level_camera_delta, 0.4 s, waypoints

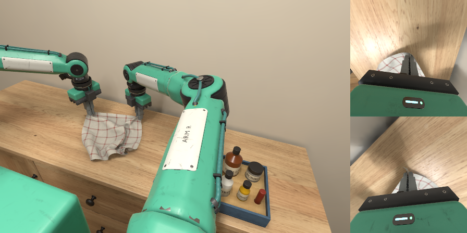R -121 513 707, 2 100 6, 73 3 -68, 3. L -320 491 691, 2 100 7, 57 -7 82, 2. Base. Camera 561, 4 58 81, 100 -7 0

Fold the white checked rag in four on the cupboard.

R509377481527518494503 L512393528528531497498 B500500500
